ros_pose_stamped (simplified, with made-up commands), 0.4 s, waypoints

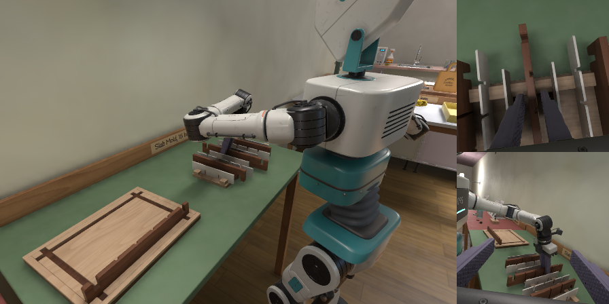R 325 -237 325, 23 97 -7, 97 -23 3, 128. L 522 113 57, 27 10 -96, 35 -94 0, 28. Base. Camera -266 721 538, 70 -56 -44, -61 -79 2
right_pose: {position: {x: 0.3248, y: -0.2368, z: 0.3248}, orientation: {x: -0.567, y: -0.462, z: -0.542, w: 0.414}}
right_gripper: {position: 0.1280}
left_pose: {position: {x: 0.5220, y: 0.1135, z: 0.0566}, orientation: {x: -0.973, y: -0.178, z: -0.145, w: 0.025}}
left_gripper: {position: 0.0275}
base: {forward: 0.0000, left: 0.0000, turn_left: 0.000}

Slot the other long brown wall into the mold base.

right_pose: {position: {x: 0.3248, y: -0.2367, z: 0.3248}, orientation: {x: -0.567, y: -0.463, z: -0.542, w: 0.414}}
left_pose: {position: {x: 0.5220, y: 0.1138, z: 0.0480}, orientation: {x: -0.974, y: -0.174, z: -0.144, w: 0.028}}
left_gripper: {position: 0.0000}
